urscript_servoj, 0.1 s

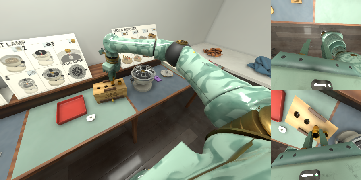R joints 103 28 -91 73 119 -95 39, 635 -161 159, 16 11 -98, 57 -82 0, 23. L joints 1 118 19 122 147 -100 56, 385 365 260, 0 2 -100, -20 -98 -2, 38. Torso joints 268. Base. Head -32 45. Camera 165 -43 506, 60 -37 -70, -52 -85 0
servoj([1.7989, 0.4956, -1.5902, 1.2703, 2.0712, -1.6612, 0.6753]) # right
rq_move(203) # right
servoj([0.0118, 2.0554, 0.3357, 2.1235, 2.5710, -1.7387, 0.9770]) # left
rq_move(168) # left
set_torso([0.268])
set_base([0.000, 0.000, 0.0000])
set_head([-0.5514, 0.7802])

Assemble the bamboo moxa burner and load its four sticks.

servoj([1.7860, 0.4943, -1.5906, 1.2685, 2.0578, -1.6491, 0.6699]) # right
rq_move(254) # right
servoj([0.0108, 2.0559, 0.3361, 2.1230, 2.5710, -1.7384, 0.9767]) # left
set_base([0.000, 0.000, 0.0001])
set_head([-0.5489, 0.7802])
